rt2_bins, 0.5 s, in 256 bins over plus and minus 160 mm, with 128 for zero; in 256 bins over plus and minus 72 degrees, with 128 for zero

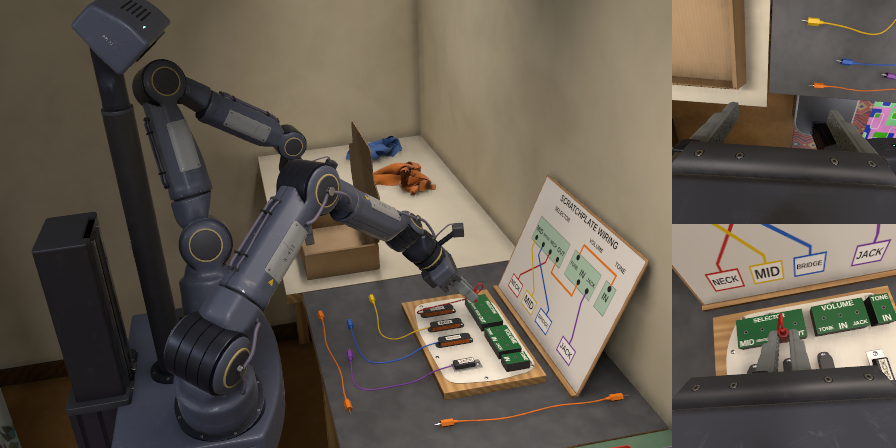R 615 120 102, 64 -7 -76, -10 -99 0, 12. L 288 360 198, 8 0 -100, 0 -100 0, 110. Base. Camera 160 -1200 975, 11 89 -44, 98 -17 -8

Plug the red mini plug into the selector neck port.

0 144 129 122 127 121 136 255 128 128 128 128 128 128 0 128 128 128
